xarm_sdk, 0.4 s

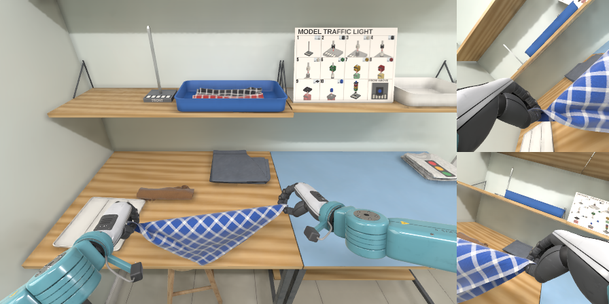R 518 -154 1028, 35 44 -83, 92 1 39, 1, tips 16 42 122, 21 56 123, 4 60 124. L 457 245 1029, 48 5 -88, -87 -9 -48, 0, tips 15 -43 123, 21 -54 125, 4 -53 124. Base. Head 0 34. Camera 127 0 1478, 83 0 -56, 0 -100 0
right.set_servo_cartesian([517.8, -154.1, 1027.7, 154.8, -23.5, 101.1])
right.set_gripper_position(10)
right.move_thumb(16.3, 41.9, 121.5)
right.move_index(21.1, 56.3, 123.4)
right.move_middle(4.2, 59.6, 123.6)
left.set_servo_cartesian([457.0, 244.6, 1029.2, -151.2, 0.0, -83.9])
left.set_gripper_position(0)
left.move_thumb(15.4, -42.9, 122.8)
left.move_index(21.3, -54.2, 125.3)
left.move_middle(3.9, -53.4, 124.0)
base.move(0.0, 0.0, 0.0)
head.move(0.0, 34.4)

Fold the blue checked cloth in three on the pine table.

right.set_servo_cartesian([489.6, -154.9, 1011.5, 154.8, -23.5, 101.1])
right.set_gripper_position(0)
right.move_thumb(16.6, 44.5, 120.7)
right.move_index(20.8, 53.9, 122.5)
right.move_middle(4.1, 59.8, 123.3)
left.set_servo_cartesian([429.0, 245.6, 1013.7, -151.2, 0.1, -83.8])
left.move_thumb(16.6, -52.1, 118.9)
left.move_index(20.5, -46.4, 121.8)
left.move_middle(4.1, -52.0, 123.5)
base.move(-0.1, 0.0, 0.0)
head.move(0.2, 34.4)
